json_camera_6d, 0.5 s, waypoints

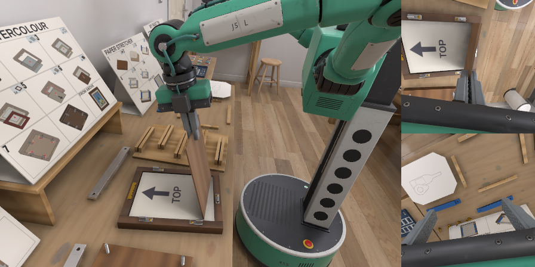R 28 -417 1042, -7 84 54, -33 49 -81, 110. L -17 2 557, 18 85 49, 97 -8 -22, 3. Base. Camera 1316, 7 -84 -54
{"right": {"position": [0.028, -0.417, 1.042], "rotation": [0.941, 0.235, -0.244, -0.331, 0.489, -0.807], "gripper": 0.110}, "left": {"position": [-0.017, 0.002, 0.557], "rotation": [0.147, -0.517, 0.843, 0.972, -0.081, -0.219], "gripper": 0.003}, "base": [0.000, 0.000, 0.000]}

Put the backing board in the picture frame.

{"right": {"position": [0.028, -0.417, 1.042], "rotation": [0.941, 0.236, -0.244, -0.331, 0.488, -0.807], "gripper": 0.110}, "left": {"position": [-0.002, 0.008, 0.552], "rotation": [0.013, -0.532, 0.847, 0.981, -0.156, -0.113], "gripper": 0.043}, "base": [0.000, 0.000, 0.000]}
